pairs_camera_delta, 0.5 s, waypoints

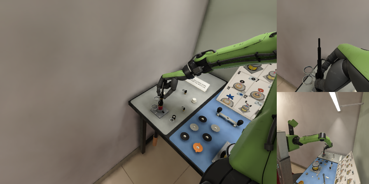R 113 13 626, -32 90 31, -79 -43 43, 5, tips 19 33 124, 19 61 125, 6 45 63, -10 43 56. Base. Head -27 44. Camera 566, -2 -71 -70

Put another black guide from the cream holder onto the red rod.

position x=+0 y=+12 z=+11 rotation rx=+0.0 ry=+2.3 rz=+2.5 grip=-5 thumb thumb_x=+3 thumb_y=+23 thumb_z=-9 index index_x=+0 index_y=-24 index_z=-11 middle middle_x=+0 middle_y=+0 middle_z=+1 ring ring_x=+0 ring_y=-1 ring_z=+1 | base forward=+0 left=+0 turn_left=+0.0
